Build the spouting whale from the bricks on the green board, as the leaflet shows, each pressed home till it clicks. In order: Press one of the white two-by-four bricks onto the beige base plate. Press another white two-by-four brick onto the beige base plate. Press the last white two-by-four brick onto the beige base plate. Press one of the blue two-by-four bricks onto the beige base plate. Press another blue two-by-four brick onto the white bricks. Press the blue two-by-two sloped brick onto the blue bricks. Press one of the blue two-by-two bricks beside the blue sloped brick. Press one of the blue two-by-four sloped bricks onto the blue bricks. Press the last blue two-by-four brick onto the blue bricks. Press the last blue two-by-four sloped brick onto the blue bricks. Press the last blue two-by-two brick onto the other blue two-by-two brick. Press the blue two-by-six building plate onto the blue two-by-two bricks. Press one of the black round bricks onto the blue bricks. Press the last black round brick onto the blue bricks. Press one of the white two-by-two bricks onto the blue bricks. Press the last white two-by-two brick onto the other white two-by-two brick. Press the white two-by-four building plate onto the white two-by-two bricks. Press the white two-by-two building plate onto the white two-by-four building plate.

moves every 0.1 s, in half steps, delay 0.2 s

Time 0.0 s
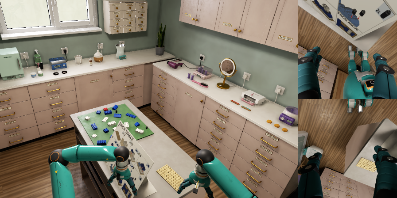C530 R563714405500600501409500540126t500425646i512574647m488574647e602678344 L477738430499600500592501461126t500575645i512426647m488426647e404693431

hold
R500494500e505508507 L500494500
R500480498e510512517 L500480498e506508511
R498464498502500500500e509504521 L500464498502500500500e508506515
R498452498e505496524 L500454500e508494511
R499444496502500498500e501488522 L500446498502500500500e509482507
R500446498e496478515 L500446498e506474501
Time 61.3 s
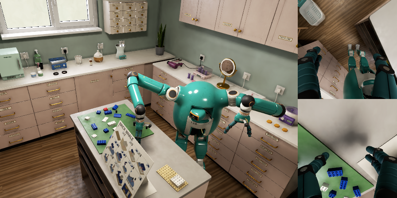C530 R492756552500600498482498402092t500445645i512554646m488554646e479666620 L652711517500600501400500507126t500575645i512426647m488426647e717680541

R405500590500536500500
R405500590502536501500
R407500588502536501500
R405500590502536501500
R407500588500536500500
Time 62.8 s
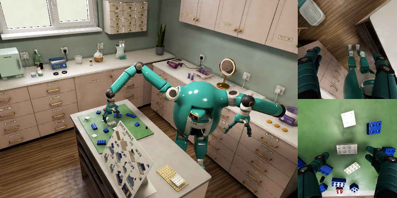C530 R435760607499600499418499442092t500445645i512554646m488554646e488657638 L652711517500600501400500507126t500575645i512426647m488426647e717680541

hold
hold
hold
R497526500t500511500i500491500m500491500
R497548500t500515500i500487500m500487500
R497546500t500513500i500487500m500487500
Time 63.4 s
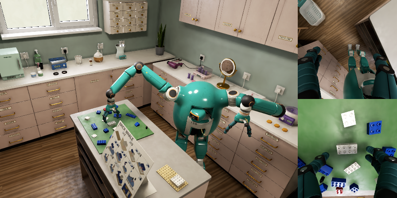C530 R435760608499600499418499442091t500445645i512554646m488554646e488657638 L652711517500600501400500507126t500575645i512426647m488426647e717680541

R497528500i500487500m500487500
Ri500489500m500489500
Rt500502500i500495500m500495500
R500500500t500499500i500500501m500500501
Rt500511499i500495499m500495499
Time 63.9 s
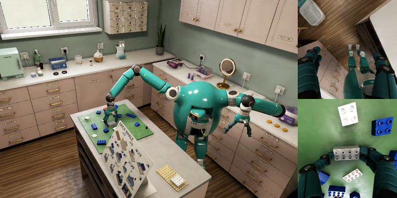C530 R434769608499600499418499442061t500458645i512536646m488536646e484661635 L652711517500600501400500507126t500575645i512426647m488426647e717680541

Rt500521497i500487498m500487498
Rt500527494i500480496m500480496
hold
Rt500526493i500478495m500478495
R500496500t500525494
R501478498
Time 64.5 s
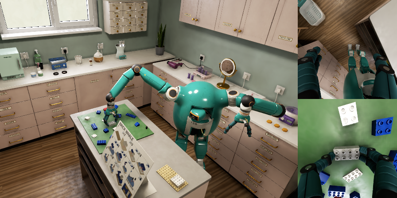C530 R434769608499600499418499442058t500461645i512536646m488536647e484661635 L652711517500600501400500507126t500575645i512426647m488426647e717680541

R505460494
R527454476
R553458448500498500500
R573474428
R585490415
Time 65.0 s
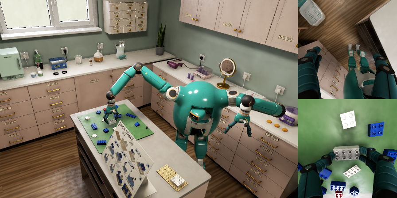C530 R435763606499600499418498442057t500461645i512536646m488536646e487657637 L652711517500600501400500507126t500575645i512426647m488426647e717680541

R592498410500498500500
R592500410
R590500412
R592502410500498497500
R592502410
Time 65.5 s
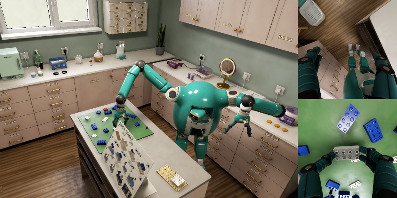C530 R459758583498600499419498441057t500461645i512536646m488536646e490651632 L652711517500600501400500507126t500575645i512426647m488426647e717680540

R590500412e466540465
R592500410500498500500
R590500409
R592502410
R589500410498498499500
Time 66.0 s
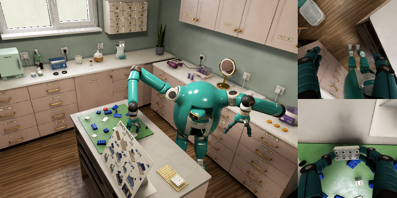C530 R481758561499600499420499440057t500461645i512536646m488536646e483660622 L652711517500600501400500507126t500575645i512426647m488426647e717680541

R589500410
R589500410e490624396
R592502410e513608381
R592502410500498500500e533586377
R590502406
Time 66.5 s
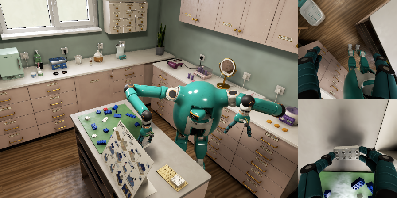C530 R508758534500600499421499439057t500461645i512536646m488536646e473691600 L652711517500600501400500507126t500575645i512426647m488426647e717680541

R587500403500498500500
R583500402
R577500400497498500500
R572502393497498500500
R565502395
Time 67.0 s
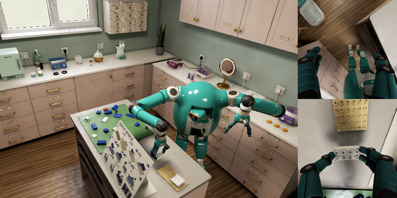C530 R529758511500600500422500438057t500461645i512536646m488536646e487709568 L652711517500600500400500507126t500575645i512426647m488426647e717680540

R553510409
R542518428
R524526454
R510528479
R500524494
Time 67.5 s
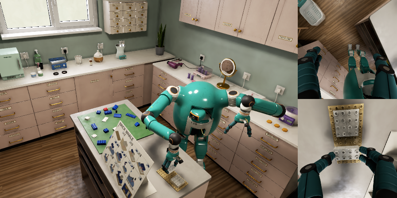C530 R548760483499600500422499437057t500461645i512536646m488536646e510712547 L652711517500600501400500507126t500575645i512426647m488426647e717680540

R498520499
R498514499
R500508500
R500504500
hold
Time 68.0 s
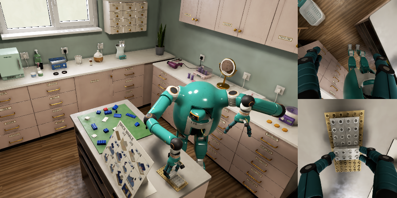C530 R549766480499600499422499437057t500461645i512536646m488536646e512714546 L652711517500600501400500507126t500575645i512426647m488426647e717680540

hold
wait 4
R501502498
R503506500
R503506500
R501506498
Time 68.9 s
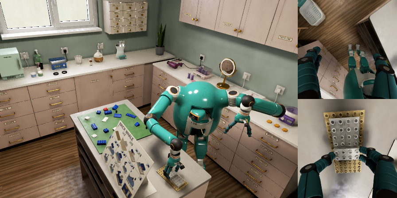C530 R549767480499600499422499437057t500461645i512536646m488536646e512714546 L652711517500600501400500507126t500575645i512426647m488426647e717680540

R501508498
R500510500
R499516502
R500524503t500524494i500479496m500479496e502504501
R499532504504500501500
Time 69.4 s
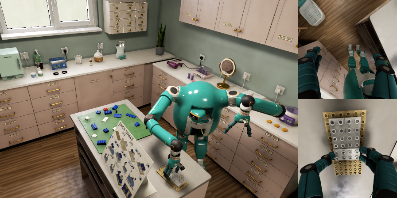C530 R549768480499600499422499437057t500461645i512536646m488536646e513715546 L652711517500600501400500507126t500575645i512426647m488426647e717680540

R499538504
R499536504
hold
Rt500526494
hold
hold
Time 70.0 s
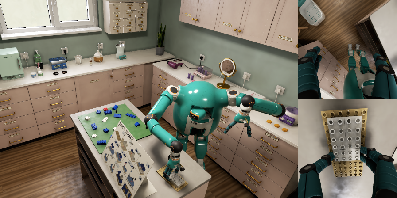C530 R549770480499600499422498437057t500461644i512536646m488536646e514715546 L652711518500600501400500507126t500575645i512426647m488426647e717680541

R500514503501500498500t500513498i500489499m500489499
R500504500t500499500i500499500m500499500
R500498500500498500500t500498500i500501500m500501500
R502492501t500498500i500503500m500503500
R502490501498500499500t500497500i500504500m500504500
R500488500t500495500i500507500m500507500
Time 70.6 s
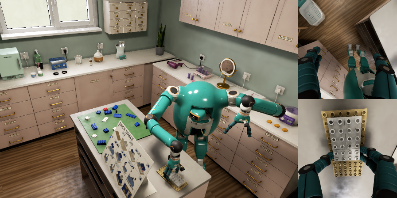C530 R549770480499600499423499437061t500459645i512537646m488537646e513715546 L652711517500600501400500507126t500575645i512426647m488426647e717680540

R499476502
R496458505500496500500t500498501i500504500m500504500
R475446526502488501500
R451448553502482501500
R426468579500478500500
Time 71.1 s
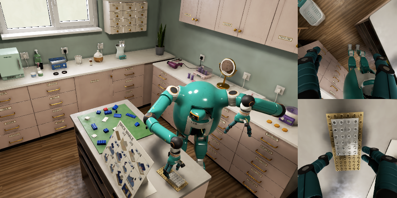C530 R549764480500600498423498436072t500454645i512544646m488544646e512713546 L652711517500600500400500507126t500575645i512426647m488426647e717680541

R414488592500474500500
R407500597503474500500e406480596
R409500598503474500500
R407502600500472500500
R409502598500472500500
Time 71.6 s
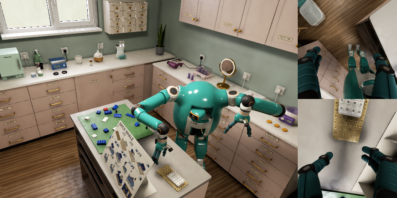C530 R530756500499600497438497422072t500455645i512544646m488544646e490708564 L652711517500600501400500507126t500575645i512426647m488426647e717680541

R410502597503474500500
R410500597503474500500
R410500597500474500500
R409500598500474500500
R409500598500474500500
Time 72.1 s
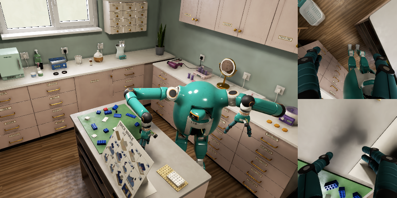C530 R503756530499600497462497407072t500455645i512544646m488544646e474693596 L652711517500600501400500507126t500575645i512426647m488426647e717680541

R409500595500474500500e545376576
R402498587500474500500
R393498577500474500500
R380500555500474500500
R374502528499472502500
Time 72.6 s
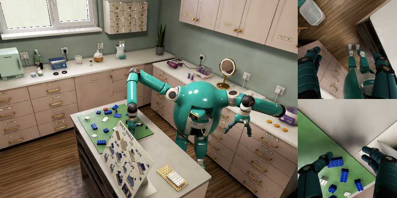C530 R481756553500600496483496401072t500455645i512544646m488544646e481662621 L652711517500600501400500507126t500575645i512426647m488426647e717680540

R372502497499472502500
R374500474500474500500
R375502457502482501500
R386504451500492503500
R411508456
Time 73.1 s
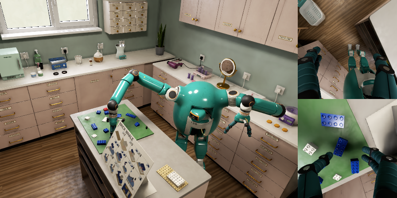C530 R447756558501600495507495400072t500455645i512544646m488544646e479666620 L652711517500600500400500507126t500575645i512426647m488426647e717680541

R437512469
R462516480
R481518491
R493512496
hold
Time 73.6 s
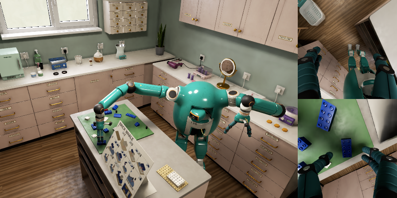C530 R425759549501600496511495401072t500455645i512544646m488544646e473685607 L652711517500600501400500507126t500575645i512426647m488426647e717680541

hold
hold
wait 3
R501526498t500508500i500491500m500491500
R503548497t500512500i500488500m500488500
R503546500t500512500i500488500m500488500
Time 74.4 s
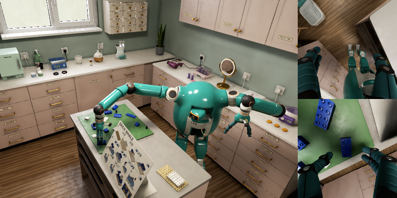C530 R425760549500600495511495401072t500455645i512544646m488544646e473686607 L652711517500600501400500507126t500575645i512426647m488426647e717680541

R500526500t500512500i500488500m500488500
R500512500t500512500i500488500m500488500
Rt500512500i500488500m500488500
Rt500512500i500488500m500488500
Rt500506498i500496499m500496499
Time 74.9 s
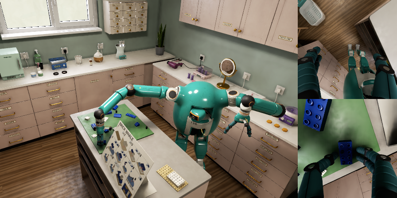C530 R425768548500600495511495401044t500469646i512530646m488530646e473690605 L652711517500600501400500507126t500575645i512426647m488426647e717680541

Rt500513495i500491497m500491497
Rt500522490i500484494m500484494
Rt500523490i500483494m500482494
Rt500524490i500481493m500481493
Rt500523490
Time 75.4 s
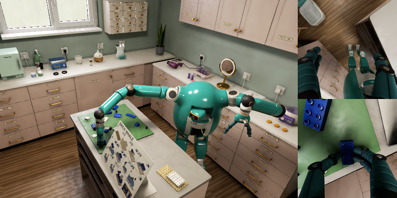C530 R425769549500600495511495401026t500478645i512522646m488522646e473690605 L652711517500600501400500507126t500575645i512426647m488426647e717680541

hold
R500496500
R500478500
R507458504
R537452519
R568458538
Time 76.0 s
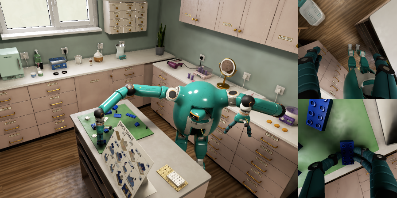C530 R425766549500600495511496401026t500479645i512522646m488522646e473689606 L652711517500600501400500507126t500575645i512426647m488426647e717680540

R596474555501506498500
R612490558500512497500
R623500551500520497500e539418550
R626502533501526498500
R626500501501528498500
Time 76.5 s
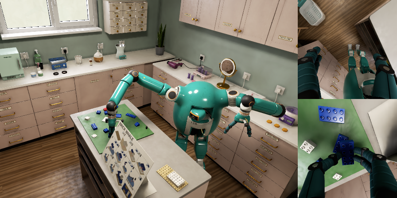C530 R448758560500600495505495400025t500479645i512522646m488522646e479666619 L652711517500600501400500507126t500575645i512426647m488426647e717680540

R624500473501530498500
R614500443500530497500
R603502422500528497500
R596502411500528500500
R590502409500528500500
